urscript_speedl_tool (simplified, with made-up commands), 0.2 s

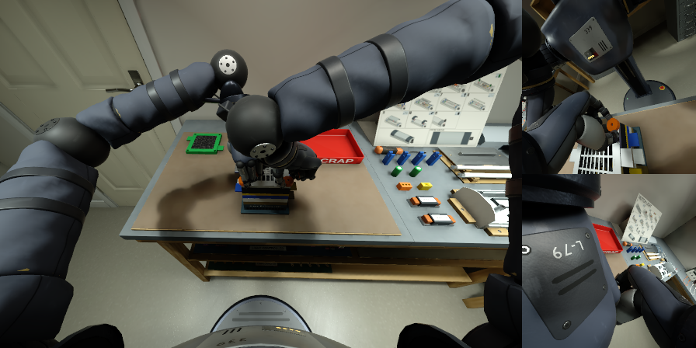R 63 314 265, 0 100 1, 75 0 66, 9, tips 15 30 124, 16 66 125, 6 44 73, -10 40 65, -21 39 58. L -39 313 269, 1 100 0, -34 0 94, 11, tips 15 -28 124, 15 -64 125, 7 -43 72, -10 -41 64, -21 -39 58. Base. Head 0 48. Camera 466, 0 74 67, 100 0 0

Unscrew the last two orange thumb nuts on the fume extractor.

right: speedl(in_tool([-0.001, -0.001, 0.002, 0.00, 0.00, -0.10]), a=5)
right: rq_move(255)
right: set_thumb([0.001, 0.014, -0.004])
right: set_index([0.001, -0.019, -0.007])
right: set_middle([0.000, 0.001, -0.007])
right: set_ring([0.000, -0.001, -0.008])
right: set_little([0.002, 0.003, -0.007])
left: speedl(in_tool([0.000, 0.000, 0.000, 0.00, 0.01, -0.12]), a=5)
left: rq_move(255)
left: set_thumb([0.000, 0.015, 0.003])
left: set_index([-0.001, -0.016, 0.004])
left: set_middle([0.000, -0.001, -0.009])
left: set_ring([0.000, 0.000, -0.007])
left: set_little([0.005, 0.000, -0.007])
set_base([0.000, 0.000, 0.00])
set_head([0.00, 0.00])
